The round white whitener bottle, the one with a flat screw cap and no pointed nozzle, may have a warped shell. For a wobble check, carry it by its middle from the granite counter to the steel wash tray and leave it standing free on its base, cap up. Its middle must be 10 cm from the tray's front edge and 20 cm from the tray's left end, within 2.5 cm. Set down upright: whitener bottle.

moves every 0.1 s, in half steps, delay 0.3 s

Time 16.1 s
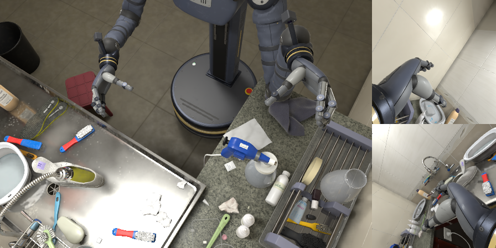C566 R429703361566499425425503434096t515488623i521606624m504606625r487607622l472604602e420743484 L549645320443507418427541555096t515512623i521394624m504394625r487393622l472396602e566732382

hold
R500494500 L500494500
R500482500e500482500 L500480500e500482500
R500464500e500464500 L500464500e500464502
R500450502e500454500 L500452502e500452498
R500446502e500456496 L500446502e501448490
R500450500e500456496 L500448500e501450492
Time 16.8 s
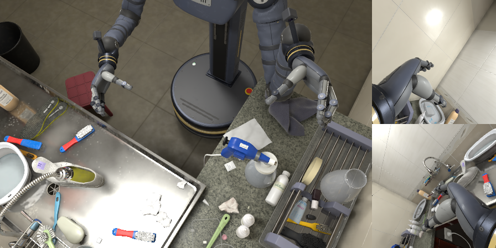C566 R429700361566499425425503434096t515488623i521606624m504606625r487607622l472604602e420741483 L549642320443507418427541555096t515512623i521394624m504394625r487393622l472396602e566730382

R500458498e500456500 L500456500e500456500
R500466500e500458504 L500466500e499466510
R500478502e499466506 L500478502e498478516
hold
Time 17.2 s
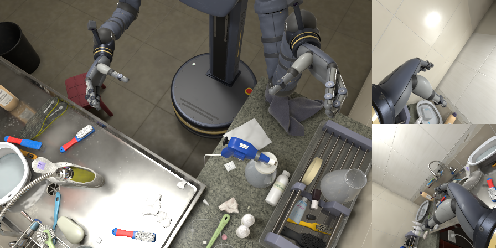C566 R429690361566499425425503434096t515488623i521606624m504606625r487607622l472604602e420732483 L549631320443507418427541555096t515512623i521394624m504394625r487393622l472396602e566719380

R500500500 L500500500
hold
hold
hold
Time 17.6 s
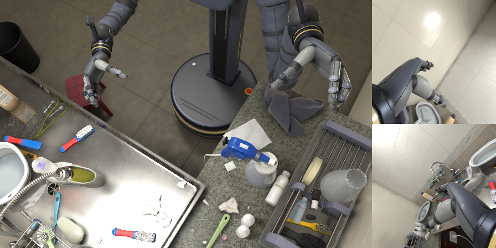C566 R429686361566499425425503434096t515488623i521606624m504606625r487607622l472604602e420725484 L549627320443507418427541555096t515512623i521394624m504394625r487393622l472396602e566714383

hold
Li501500500r500508501l500501501
Li502500500m501500500r500538496l502520507
Lm502500500r502563471l505552498
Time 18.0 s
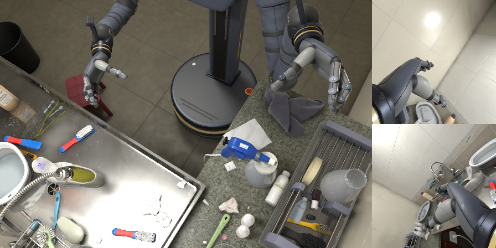C566 R429686361566499425425503434096t515488623i521606624m504606625r487607622l472604602e420725484 L549627320443507418427541555096t515512623i521394624m504394625r487393622l472396602e566715382

Li502500500r502553450l507562471
Lr502526452l505541452
Ll502513464
Lr501500492l500500483
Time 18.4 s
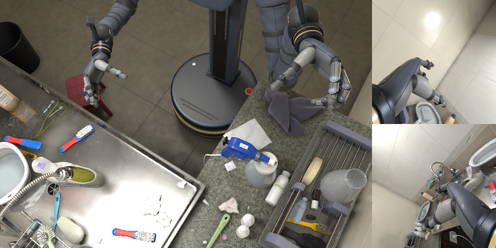C566 R429686361566499425425503434096t515488623i521606624m504606625r487607622l472604602e420725484 L549627320443507418427541555096t515512623i523395624m505394625r488448605l475435607e566715382

Lr501499497
L504512496502498498500t500492501i500511501m500508500l501499497
L509536491509496495500t500488501i500515501m500512500r500500499
L516564488513494493500t500488501i500513500m500512500
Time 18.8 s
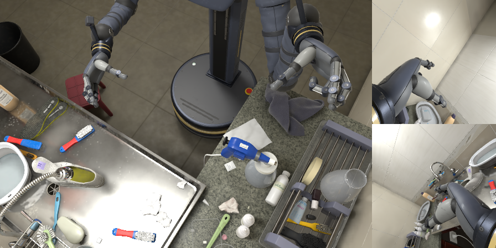C566 R429686361566499425425503434096t515488623i521606624m504606625r487607622l472604602e420725484 L549627320443507418427541555096t515512623i524395624m506394625r490460568l478462562e566715382

L519584488517492492500t500488500i500511500m500512500
L523596491519490490500t500487500i500512500m500512500
L523602495519488488500t500487500i500512500m500512500e509538580
L524606499521488488500t500488500i500512500m500512500
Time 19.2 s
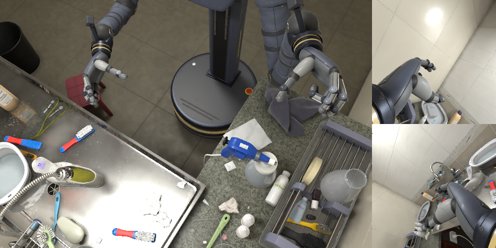C566 R429686361566499425425503434096t515488623i521606624m504606625r487607622l472604602e420725484 L551635318445513417427540555079t515501624i524409625m506405625r490460566l479461560e566718387

L524606503521490488500t500489500i500505500m500512500
L524606505521490488500t500491500i500505500m501505500
L521606506521488488500t500498500i500503500m501505500e497520582
L521606510522488486500t500497500m500503500e517510582
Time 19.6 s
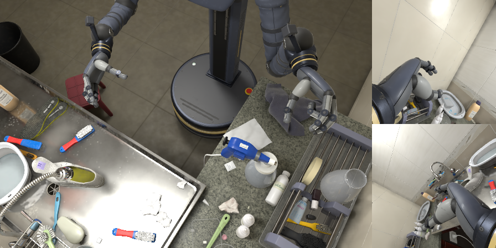C566 R429686361566499425425503434096t515488623i521606624m504606625r487607622l472604602e420725484 L557660317455532417425538555046t515484624i524425625m506422625r490460566l479461560e568726404

L521606512522490486500t501492498i499505499m500506498r500500499l500500499e535502581
L522606515521490488500t500498500i500501500m500501500e546494576
L520606514521488488500e547488568
L518606514521488488500e536486558
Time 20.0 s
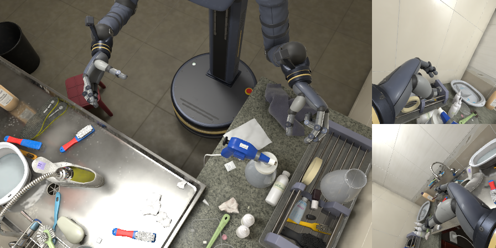C566 R429686361566499425425503434096t515488623i521606624m504606625r487607622l472604602e420725484 L562683319465548420425536555035t515478624i524429625m506429625r490460566l479461560e569730422

L519606512521490488500r500500501e529488548
L519608512521490488500e522490537
L519608510521488488500e509494527
L515604506519490490500e514492516
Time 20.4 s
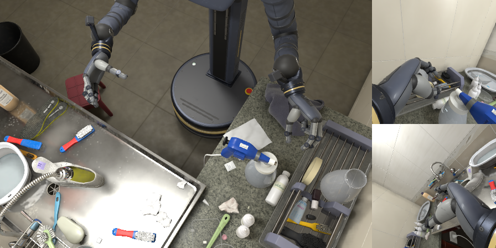C566 R429686361566499425425503434096t515488623i521606624m504606625r487607622l472604602e420725484 L567707322476563426423534554032t515477624i524430625m507429625r490460565l479461559e577728436

L512596499515492492500e511494507
L509582493509496495500e498500502
L504562486504498498500e486506498
L499540488
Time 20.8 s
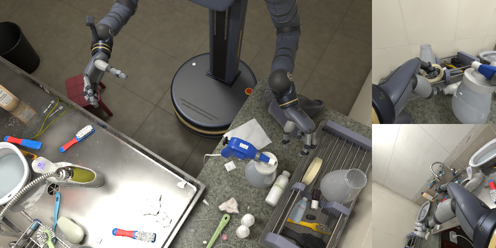C566 R429686361566499425425503434096t515488623i521606624m504606625r487607622l472604602e420725484 L571730324487574434422533553033t515477624i524430625m507429625r490460566l479461559e581726443

L499516494
hold
hold
hold
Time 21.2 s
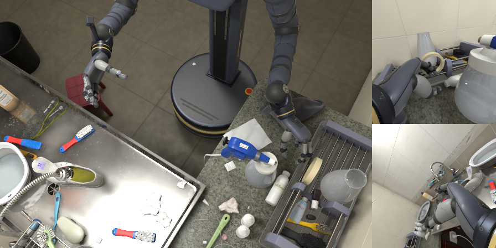C566 R429686361566499425425503434096t515488623i521606624m504606625r487607622l472604602e420725484 L572742322489576436422532553033t515477624i524430625m507429625r490460566l479461559e579727443

L495508487
L491516477500498500500
L488520468500496500500
L488522468
L489522471
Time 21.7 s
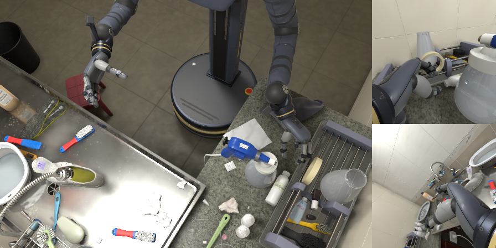C566 R429686361566499425425503434096t515488623i521606624m504606625r487607622l472604602e420725484 L572742321489576436422532553033t515477624i524430625m507429625r490460566l479461559e579728442

L489520477
L492518483e492502481
L493514487e495502487
Le497500492
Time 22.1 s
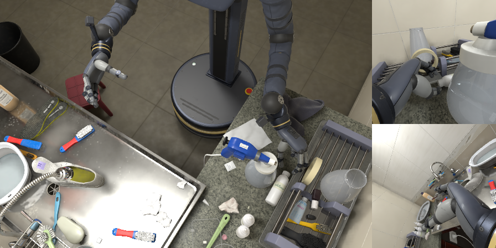C566 R429686361566499425425503434096t515488623i521606624m504606625r487607622l472604602e420725484 L569747314490576436421532551033t515477624i524430625m507429625r490460566l479461559e574730436

L498502498
hold
hold
L500498500t500495500i500504500m500504500
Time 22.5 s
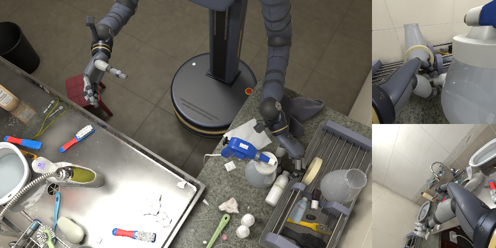C566 R429686361566499425425503434096t515488623i521606624m504606625r487607622l472604602e420725484 L568750311490576436421532551033t515477624i524430625m507429625r490460566l479461559e572730433

Lt500489500i500511500m500511500
Lt500495499i500503499m500503499r500500499
Lt500498500i500503500m500502500r499500500
Lt500498499i500502499m500503499
Lt501490498i499507499m499507499r500500498l500500499
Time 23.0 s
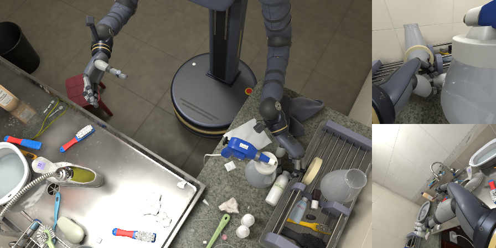C566 R429686361566499425425503434096t515488623i521606624m504606625r487607622l472604602e420725484 L567750311490576436421532551024t515473625i524434626m507433626r490460566l479461559e572730433

Lt501484495i499509498m499509497r500500497l500500497
Lt501482494i499508498m499510496
L502502502r500500497l501499497
L507500511500498500500t501484495i498508497m500510496r500500497e509498507
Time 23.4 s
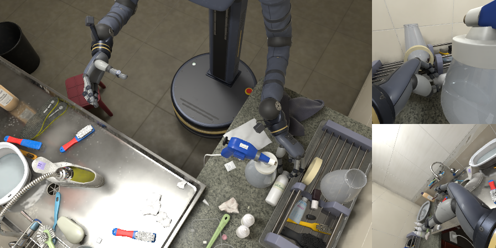C566 R429686361566499425425503434096t515488623i521606624m504606625r487607622l472604602e420725484 L568750311490576436421532551019t515470624i524438625m507436625r490460566l479461559e572730433

L512500519500496500500t500489497i499506498m500508497l501499498e521494512
L517500526500494500500r500500497l500500498e530490520
L520502533502494500500e523490525
L516502540502490500500t500490497i499503499r500499497l500500498e515492528
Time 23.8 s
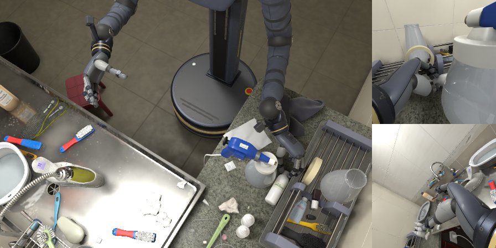C566 R429686361566499425425503434096t515488623i521606624m504606625r487607622l472604602e420725484 L568749312490576436420533551014t516467623i524440625m506437625r490460562l479460555e573730434

L511502544500484500500l500499498e511494527
L507502547500478500500t500488496i499504499m500509496e507496523
L504502551502474500500r500499499e502498520
L500502550502474500500r500498499e498498516
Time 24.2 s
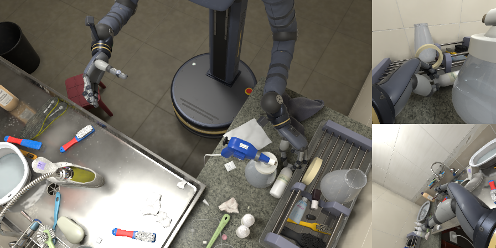C566 R429686361566499425425503434096t515488623i521606624m504606625r487607622l472604602e420725484 L572749318493576436418532548014t516468624i524441625m506436626r490460559l479460553e578728439

L499502546500474500500e499498512
L497502540500476498500e502498504
L496502534502480500500e504500498
L498502520502488500500e504500496
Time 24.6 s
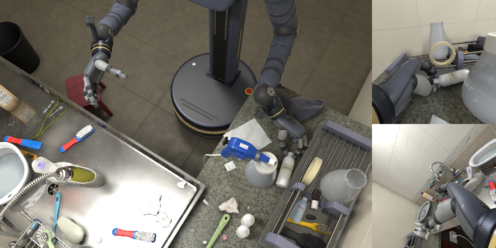C566 R429686361566499425425503434096t515488623i521606624m504606625r487607622l472604602e420725484 L573749329505576436411532532014t516467624i523441625m507436626r490458557l478459552e579727443

hold
hold
hold
Lt500494498i500502499m499505498
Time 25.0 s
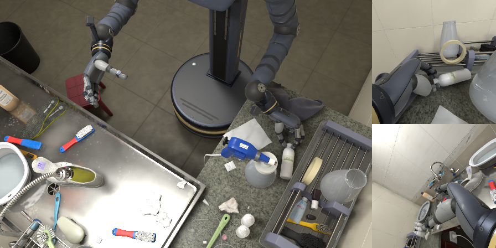C566 R429686361566499425425503434096t515488623i521606624m504606625r487607622l472604602e420725484 L573749336514576437407532519014t516467624i523441625m507436626r490458557l478459552e579727444

L500500500t500501500i500501500m500501500
L500494500t500501500i500498500m500498500
L500488498t500502500i500497500m500497500
L499480494502500502500t500503500i500495500m500496500
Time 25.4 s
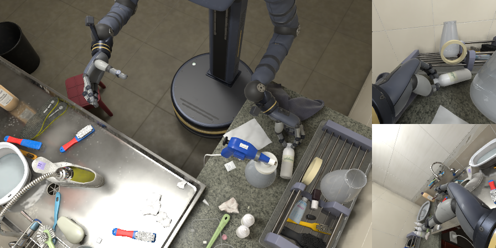C566 R429686361566499425425503434096t515488623i521606624m504606625r487607622l472604602e420725484 L573749337514576437407533519014t516467624i523441625m507436626r490458557l478459552e579727444

L497476490504500502500t500508500i500490500m500493499r500501502l500501502
L497478477507500505500t499516500i500483500m500486499r500501504l500501504
L496482467511498507500i500485501l500501503
L493492457513498510500t499510500r500503504l501502503
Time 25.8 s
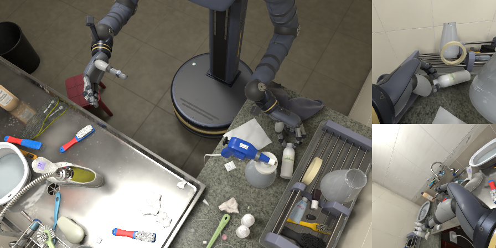C566 R429686361566499425425503434096t515488623i521606624m504606625r487607622l472604602e420725484 L573747336514577437407532519020t516470624i524438625m507433626r490458557l478459552e579727443

L493500455513498512500i500496500r500502504l501502503e485506440
L493512459513498510500
L494520467511500509500
L497524477507500507500m499500500r500500502l500500501
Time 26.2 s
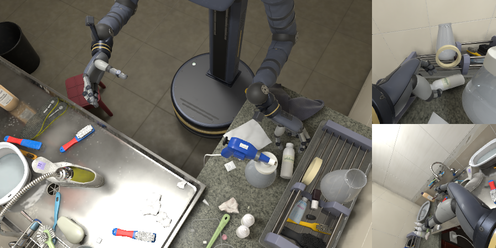C566 R429686361566499425425503434096t515488623i521606624m504606625r487607622l472604602e420725484 L572744330510582443406526520050t515485624i524421626m507420625r490459561l478460555e576729434

L499522488504500502500
L498514496r500499501l500499501
L500506500r500499501l500499501
hold
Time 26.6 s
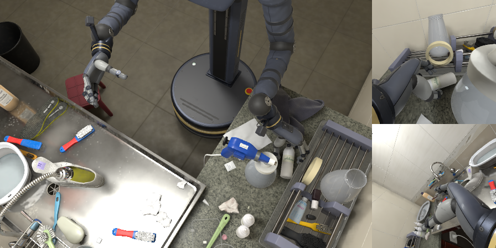C566 R429686361566499425425503434096t515488623i521606624m504606625r487607622l472604602e420725484 L571747323505586450404518521053t515487624i524419625m507419625r490461564l479462558e573730426

hold
Lt500491500i500508500m500508500
Lt500488500i500512500m500512500
Lt500488500i500512500m500512500
Lt500490500i500510500
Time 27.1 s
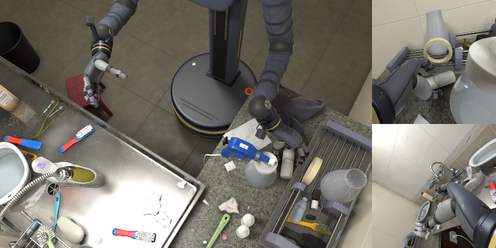C566 R429686361566499425425503434096t515488623i521606624m504606625r487607622l472604602e420725484 L570750322505587451404518521053t515487624i524419625m506419625r490460566l479461559e573730425

Lt500504500i500502500m500499500
Lt501492498i499503499m500505498r500500499
Lt502480494i499507497m500510496r500500497l500500498
Lt503471491i498512496m500514495l501500497
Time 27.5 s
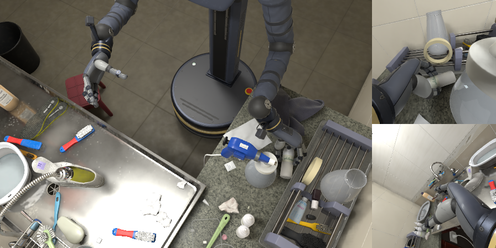C566 R429686361566499425425503434096t515488623i521606624m504606625r487607622l472604602e420725484 L571749322505587451404518521033t514478624i524431626m506429626r490460566l479461559e573730425

L501488506t503474492r500500497
L505464513500502498500t502474492i499513497m499514495r500500497l501499497
L505444527501508490500e527492511
L501438544502518480500t502474492r500500497l500500498e547486528
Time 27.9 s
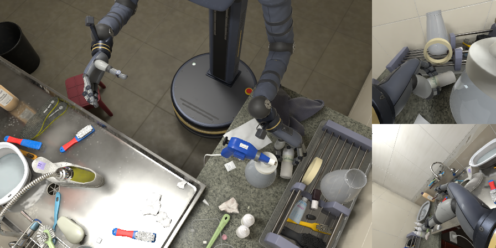C566 R429686361566499425425503434096t515488623i521606624m504606625r487607622l472604602e420725484 L570750322505587451404518521030t515476624i524432625m506430625r490460564l479461558e573730425

L491444557501526474500i498511497r500500497l500500498e553482542
L481452564501528472500e551480550
L466462565501528472500r499499498l500499498e541480545
L455466561501528472500e534482536
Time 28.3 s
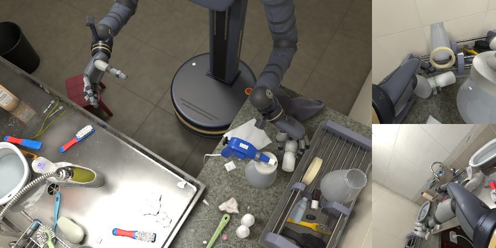C566 R429686361566499425425503434096t515488623i521606624m504606625r487607622l472604602e420725484 L571740328508587451407524528029t515476624i524434625m506431625r491460560l479460555e578728428

L445472554501528472500e526486523
L438476549501528472500r500499499l500499499e515490512
L433478543501528470500e506496503
L427480536501528470500e497502492
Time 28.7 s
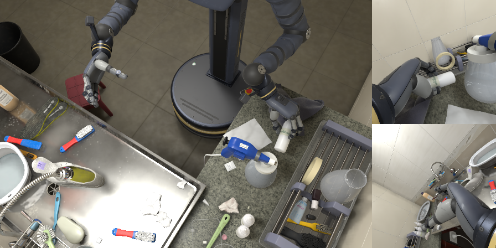C566 R429686361566499425425503434096t515488623i521606624m504606625r487607622l472604602e420725484 L565731342516585449422542546029t515476624i523433625m506431625r490459558l479459552e588724438

L424482531501528472500r500499499e490506485
L421484525501528472500e482510480
L419486519501528472500e475514475
L418488515501528472500e469516472
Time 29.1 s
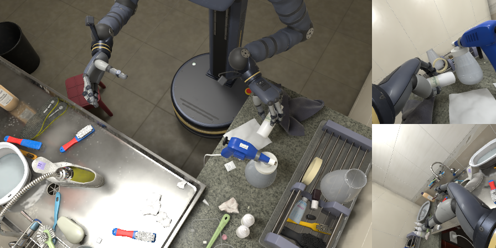C566 R429686361566499425425503434096t515488623i521606624m504606625r487607622l472604602e420725484 L551725351523581446444557560029t515476624i523433625m506431625r490458557l478459551e589723439

L416488510501528472500e465516472
L417488507501528472500e461516471
L417490503501528472500e459516469
L417490501503528472500e459514467
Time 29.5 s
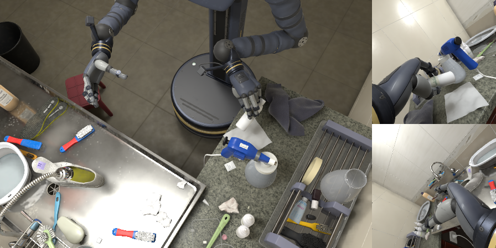C566 R429686361566499425425503434096t515488623i521606624m504606625r487607622l472604602e420725484 L534722356528576441470565570029t515476624i523433625m506431625r490458556l478458551e584726434

L418490497503528474500e458512465
L416492492501530474500
L417494488501530472500
L419494485501528472500
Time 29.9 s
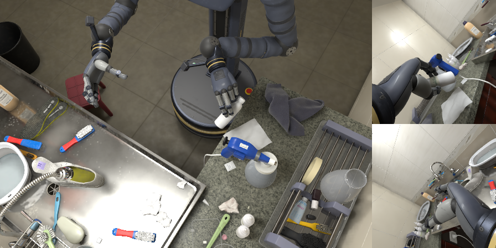C566 R429686361566499425425503434096t515488623i521606624m504606625r487607622l472604602e420725484 L517720356532570436499568574029t515476624i523433625m506431625r490458556l478458551e575729427

L422494481501528472500
L422496477501528472500
L423498473501528472500e463494451
L423498469503528474500e466490448
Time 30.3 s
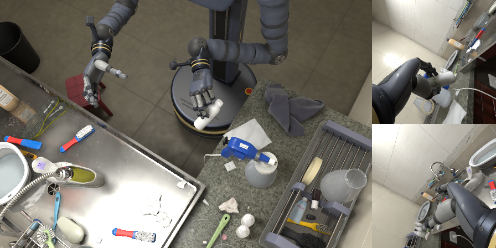C566 R429686361566499425425503434096t515488623i521606624m504606625r487607622l472604602e420725484 L499718354532564430528564572029t515476624i523433625m506431625r490458556l478458551e565731420

L425500465503530474500e466488448
L428502463503530472500e468486448
L430502460501528472500
L433504456501528474500
